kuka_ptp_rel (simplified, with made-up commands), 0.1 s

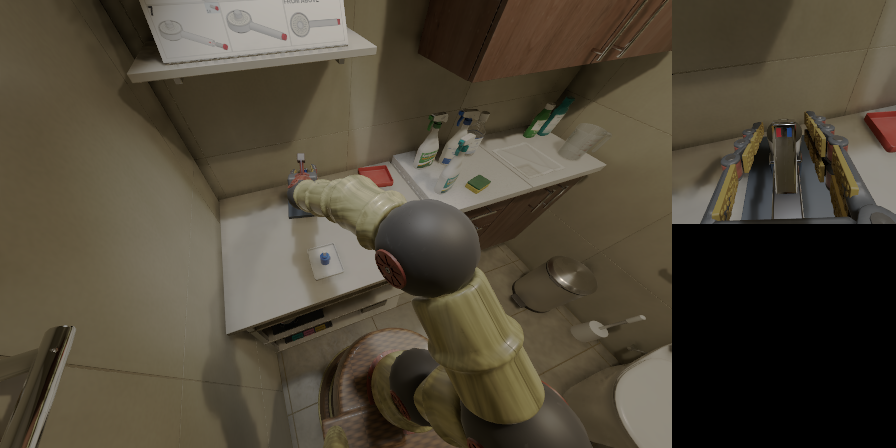R joints -20 -15 63 79 -110 24 -57, 743 153 197, 90 -8 -44, -8 -100 0, 56. Torso joints 108. Base. Camera 50 177 752, 60 -13 -79, -21 -98 0

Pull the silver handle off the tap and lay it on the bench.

PTP_REL {A1 0.01, A2 0.24, A3 -0.08, A4 -0.19, A5 0.04, A6 -0.01, A7 -0.05}
GRIP(46.0)
